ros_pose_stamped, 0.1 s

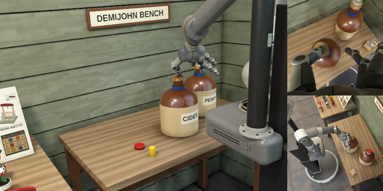R 497 -19 296, 57 -29 -77, -45 -89 0, 63, tips 0 -44 176, 30 124 157, 0 42 178, -30 125 157. Camera -585 755 612, 85 -42 -30, -46 -89 -6
pose: {position: {x: 0.4966, y: -0.0185, z: 0.2960}, orientation: {x: 0.915, y: -0.218, z: 0.329, w: 0.079}}
gripper: {position: 0.0631}
thumb: {thumb_x: 0.0000, thumb_y: -0.0442, thumb_z: 0.1760}
index: {index_x: 0.0303, index_y: 0.1244, index_z: 0.1571}
middle: {middle_x: 0.0000, middle_y: 0.0422, middle_z: 0.1780}
ring: {ring_x: -0.0303, ring_y: 0.1246, ring_z: 0.1569}

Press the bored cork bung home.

pose: {position: {x: 0.4962, y: -0.0181, z: 0.2868}, orientation: {x: 0.915, y: -0.218, z: 0.329, w: 0.079}}
gripper: {position: 0.0640}
thumb: {thumb_x: 0.0000, thumb_y: -0.0445, thumb_z: 0.1759}
index: {index_x: 0.0303, index_y: 0.1245, index_z: 0.1570}
middle: {middle_x: 0.0000, middle_y: 0.0427, middle_z: 0.1776}
ring: {ring_x: -0.0303, ring_y: 0.1249, ring_z: 0.1569}
